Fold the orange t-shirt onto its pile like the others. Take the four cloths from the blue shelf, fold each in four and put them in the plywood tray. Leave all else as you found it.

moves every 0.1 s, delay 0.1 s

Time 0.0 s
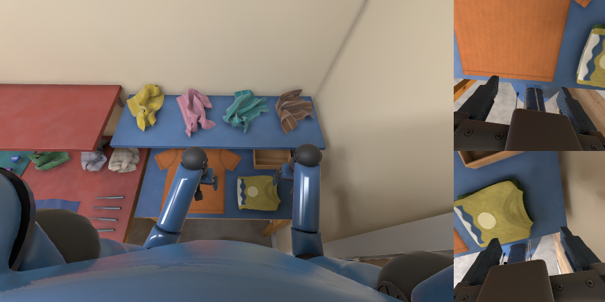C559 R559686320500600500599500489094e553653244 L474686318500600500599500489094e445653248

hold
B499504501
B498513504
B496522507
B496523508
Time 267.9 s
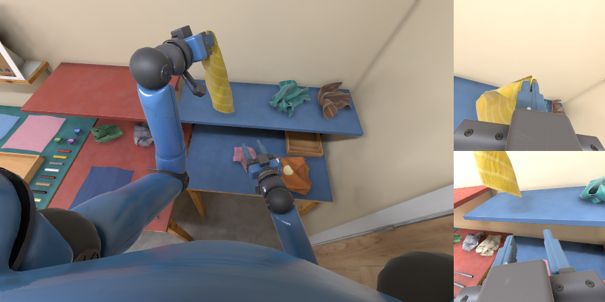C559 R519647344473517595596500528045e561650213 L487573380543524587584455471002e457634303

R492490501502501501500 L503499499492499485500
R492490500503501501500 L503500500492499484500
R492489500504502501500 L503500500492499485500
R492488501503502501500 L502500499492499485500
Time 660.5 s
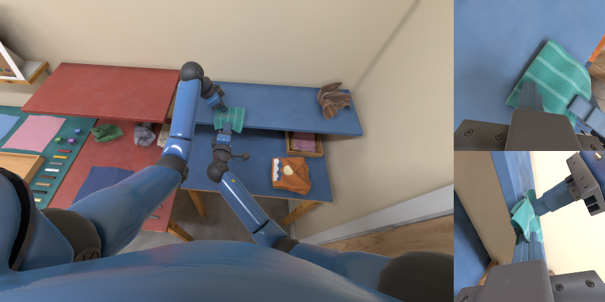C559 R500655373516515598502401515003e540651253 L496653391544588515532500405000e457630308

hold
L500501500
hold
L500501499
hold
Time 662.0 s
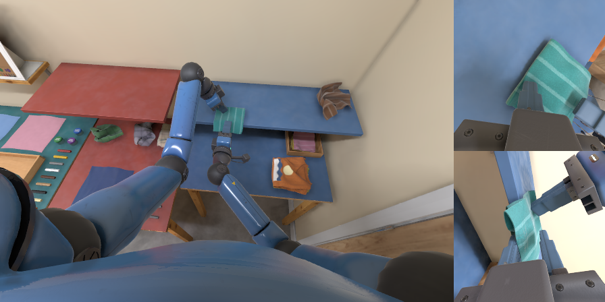C559 R499656371514513598502401513040e542651251 L496654391545588515532500405000e457630308

R499502496501500500500 L500500500
R499503496501500500509
R500504495
R500505495500500500509
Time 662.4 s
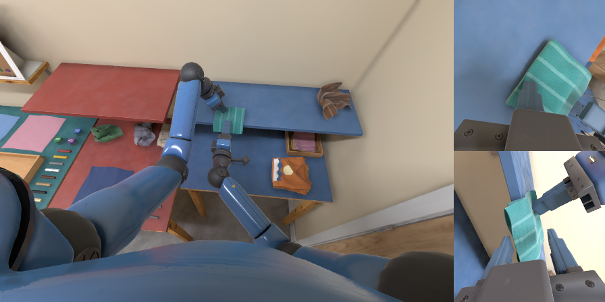C559 R499656370514512598502401512059e542652250 L496654391544588515532500405000e457630308

R500505496
R500505496
R499504497
hold
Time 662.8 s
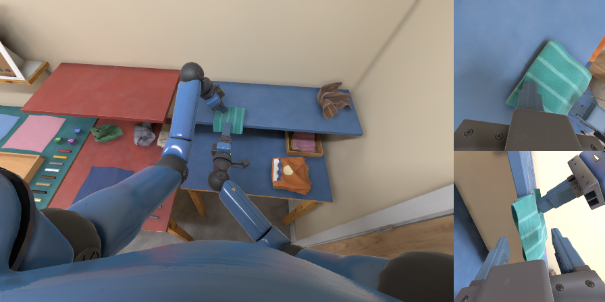C559 R499659367514512598502401511068e543652249 L496654391545588515532500405000e457630308

R500500500
hold
hold
R502499512
R503499523499500500497
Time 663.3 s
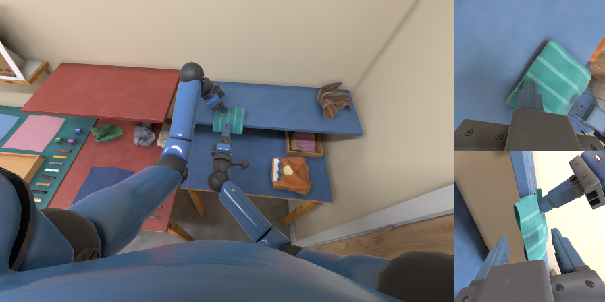C559 R499659369514512598502401511068e542652250 L496654391544588516532500405000e456630308

R503499524
R502499520
R501497513
R501496507500500500495
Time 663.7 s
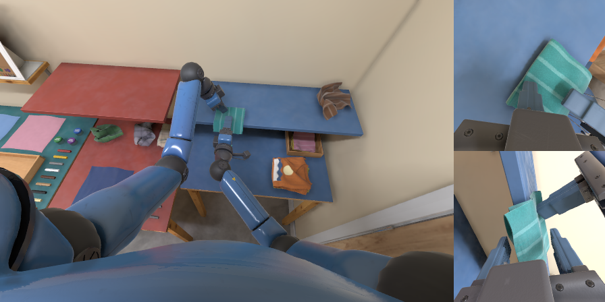C559 R500658378514512598502401512065e539650255 L496654391545588515532500405000e457630308

R501495502
R500493499500500500497
R500494496
R499497494500500500497
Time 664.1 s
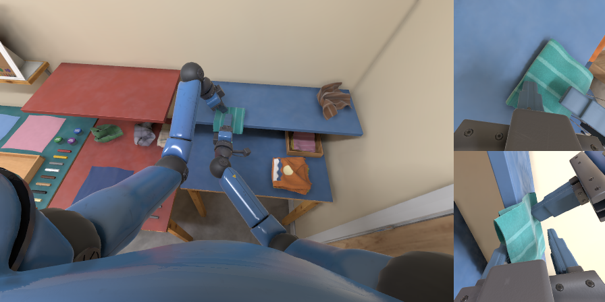C559 R501656378514512598502401512057e539650256 L496654391544588516533500405000e457630308

R499498492
R499497491500500500495
R499497492
R499498493500500500495
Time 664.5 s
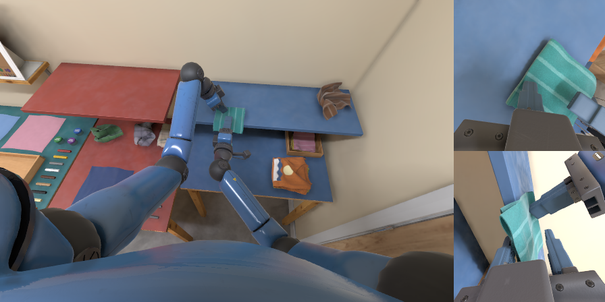C559 R500655375514513598502401512049e540651254 L496654391545588515532500405000e457630308

R500498493
R500497494500501500495
R499497495
R499497496500500500496
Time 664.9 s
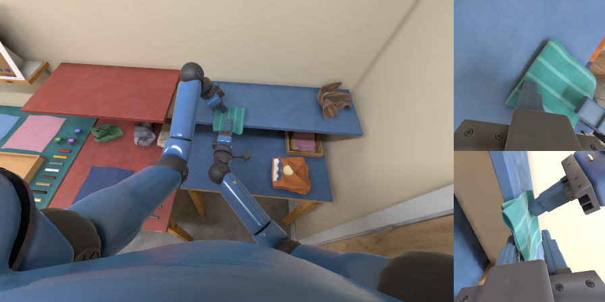C559 R500654372514513598502401513039e541651252 L496654391544588515532500405000e457630308

R500498497
R500498498500500500495
R500498498
R500498498
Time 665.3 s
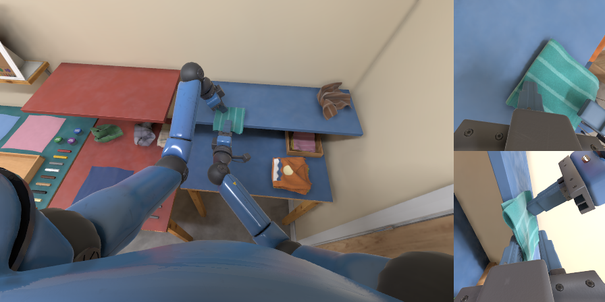C559 R500653371514513598502401513030e541651251 L496654391545588516532500405000e457630308

hold
hold
hold
R500501500501500500493
R500503500501500500485
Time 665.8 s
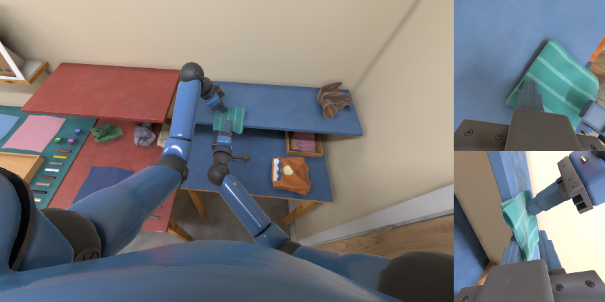C559 R500653371514513598502401513030e542651251 L496654391545588516532500405000e457630308

R499504500
R500503500500500500480
R500502501
R500502501500500500495
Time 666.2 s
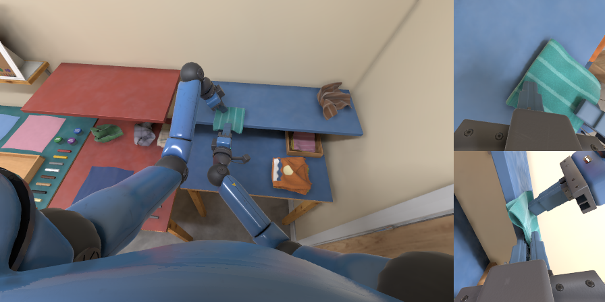C559 R500654371514512598502401512008e542651251 L496654391544588516533500405000e457630308

hold
hold
hold
hold
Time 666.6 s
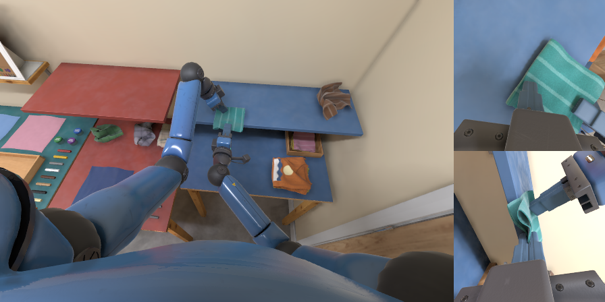C559 R500655371514512598502401512004e542651251 L496654391545588516533500405000e457630308

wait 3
L499494500500499500500
L497487499500498499510
L495485499500498499507
R500500499 L493486498501497499509
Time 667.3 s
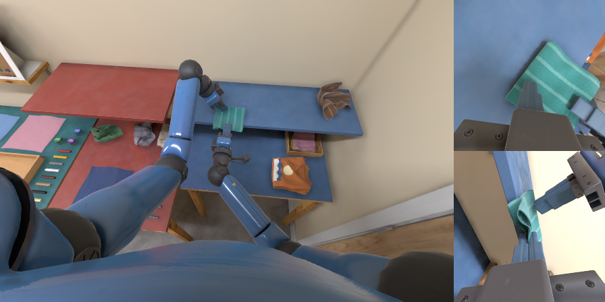C559 R500655371514512598502401512004e541651251 L495650391545588517535500406003e456630309

R501499496500499500500 L489486495501493498500
R502498493 L484486493502489496500
R504497489499499500500 L478486490502488496504
R506496485 L474487486502487496508
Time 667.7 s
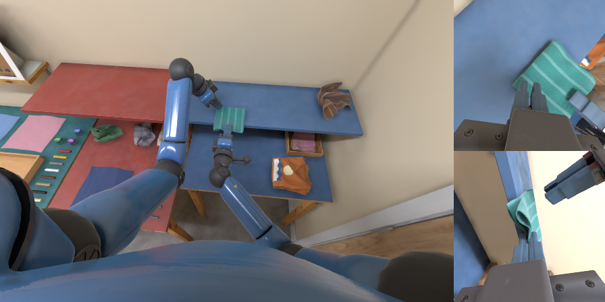C559 R500655369513512598502401512004e543652249 L489644388546586524546501411011e454633306

R507496483 L472488483503487496500
R508496483499499500500 L471489482503487496504
R510496483498499500500 L474492482502487496500
R513496482498500500500 L480495482502488497500
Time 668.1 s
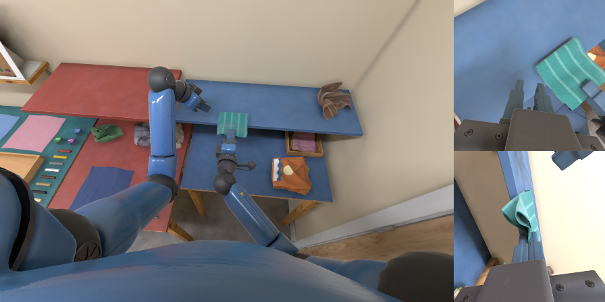C559 R504653361512515598501401515004e549653242 L475639380544581538565500424020e447641295

R516496481 L486498482502488498500
R518496481498500500500 L489500482502489498504
R520497483498500500500 L490501482503489498500
R521497485498501501500 L490502482503489498500
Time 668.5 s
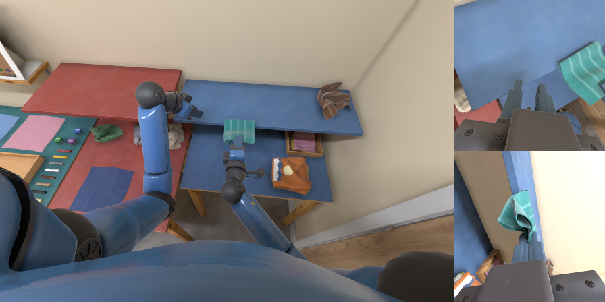C559 R512651352511518598501402518004e555653234 L469639372539578549578501437024e446646283

R521498487497501501500 L491503481503489498500
R521500488496500500500 L492504481503489498504
R522500489496500500500 L493506481503489498500
R524499491496500501500 L494507480503489498500
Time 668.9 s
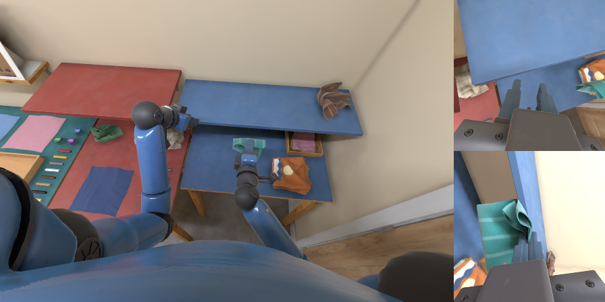C559 R522651347512523597502403523004e561652226 L466640364532574559587501451028e446651270

R525500492495500501500 L496509479503489498500
R523500493495501500500 L497510480503490498500
R514500496 L498506488502494499500
L499502496500498500503
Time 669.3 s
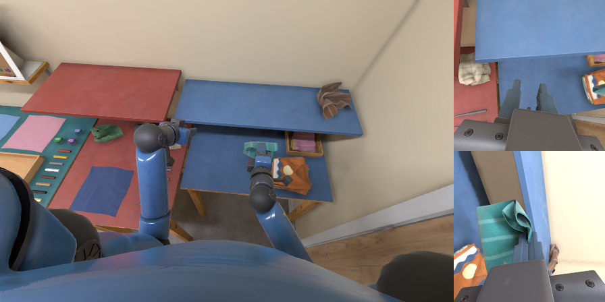C559 R530651344512529595503404529004e562651221 L464644356526571566593500463028e446653257

R500500501500500500500
hold
R500500501
hold
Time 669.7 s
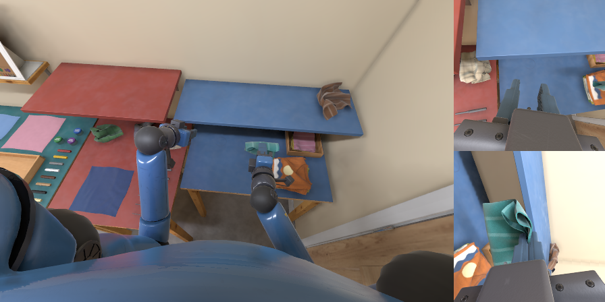C559 R531651344512529595503404529004e562651220 L464644356525571566593500464031e446653255

hold
hold
hold
hold
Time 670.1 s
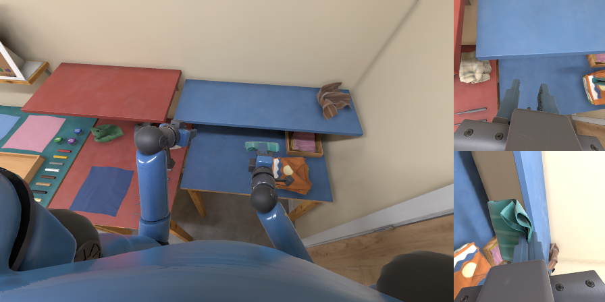C559 R531651344512529595503404529004e562651221 L464644356525571566593500464031e446653256

hold
hold
L500500499
hold
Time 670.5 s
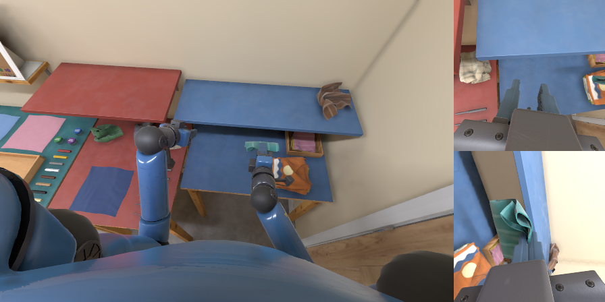C559 R531651344512529595503404529004e562651220 L464644356525571566593500464031e446653255

hold
R500500500
R500503500e500503499 L500503500e500503500
R500509500e500509499 L500508500e500509500
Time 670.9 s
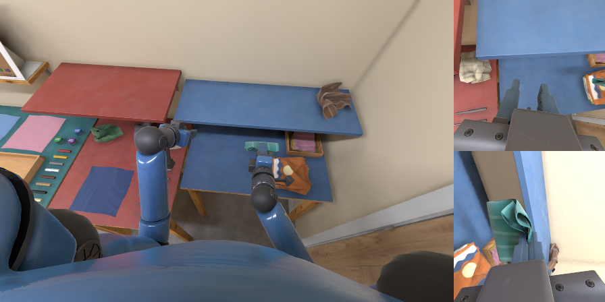C559 R531651344512529595503404529004e562651220 L464644356525571566593500464031e446653255

R500514500e500515500 L500514500e500515500
R500519500e500519500 L500519500e500519499
R500524500e500520499 L500524500e500521497
R500525500e501520499 L500524500e500521496
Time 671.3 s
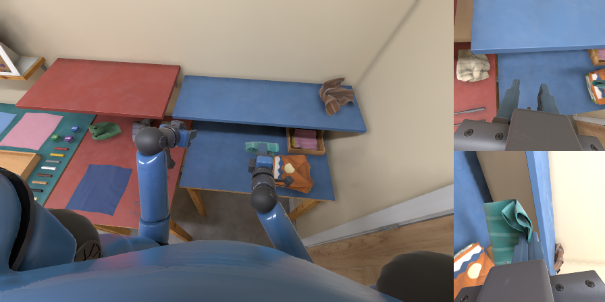C559 R531652344512529595503404529004e562650220 L464645356525571566593500464031e446652255

R500521500e500520499 L500521500e500520498
R500519499e500520499 L500519500e500520500
R500519500e500520500 L500520500e500520500
R500520500e500520500 L500520500e500520499
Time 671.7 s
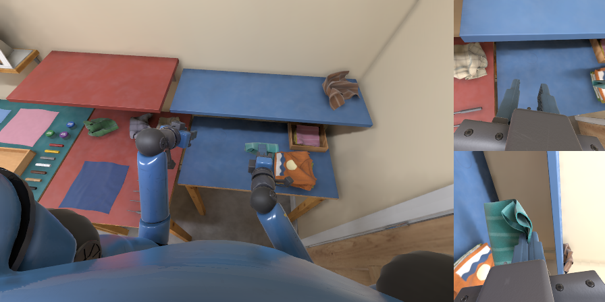C559 R531653344512529595503404529004e562650220 L464646356525571566593500464031e446652254

R500519500e500520500 L500518500e500520500
R500519500e500520500 L500518500e500520501
R500519500e500520500 L500519500e500520500
R500519500e500520500 L500519500e500520500
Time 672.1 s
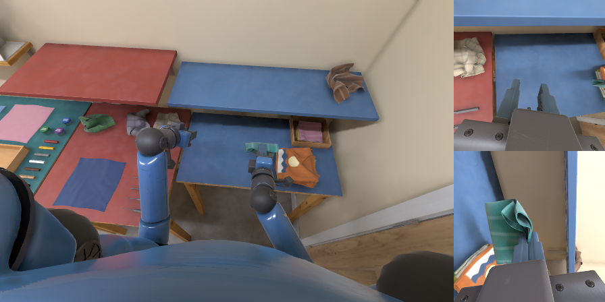C559 R531653344512529595503404529004e562651220 L464646356525571566593500464031e446653254

R500519500e500520499 L500520500e500520499
R500519500e500520499 L500520500e500520499
R500519499e500520500 L500518499e500520500
R500519499e500520499 L500519499e500520500
